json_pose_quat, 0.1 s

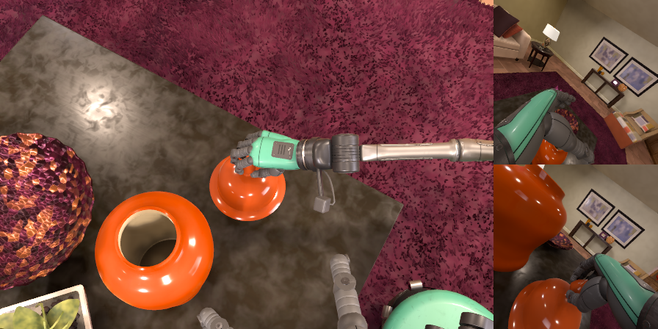R 645 -261 618, 44 8 -89, 88 16 45, 20, tips 16 29 124, 21 60 124, 4 68 126, -13 62 122, -28 64 109. L 499 51 1191, 66 -69 -30, -72 -69 1, 96, tips 15 12 123, 21 -106 124, 4 -106 125, -13 -107 122, -28 -104 102. Camera 497 122 1632, 14 -36 -92, -94 -35 0
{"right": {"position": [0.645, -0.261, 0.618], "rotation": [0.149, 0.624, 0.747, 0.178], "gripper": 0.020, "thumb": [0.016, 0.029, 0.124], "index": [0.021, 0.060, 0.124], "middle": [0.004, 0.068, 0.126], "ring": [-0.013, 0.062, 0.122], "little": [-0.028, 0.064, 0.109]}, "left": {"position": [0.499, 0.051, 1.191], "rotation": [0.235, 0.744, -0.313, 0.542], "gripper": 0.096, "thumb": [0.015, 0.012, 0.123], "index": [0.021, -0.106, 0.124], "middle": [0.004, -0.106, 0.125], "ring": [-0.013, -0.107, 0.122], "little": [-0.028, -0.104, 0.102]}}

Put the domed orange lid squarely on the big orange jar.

{"right": {"position": [0.645, -0.261, 0.642], "rotation": [0.148, 0.620, 0.749, 0.178], "gripper": 0.000, "thumb": [0.016, 0.049, 0.118], "index": [0.021, 0.056, 0.122], "middle": [0.004, 0.056, 0.122], "ring": [-0.013, 0.057, 0.120], "little": [-0.028, 0.062, 0.109]}, "left": {"position": [0.498, 0.051, 1.191]}}
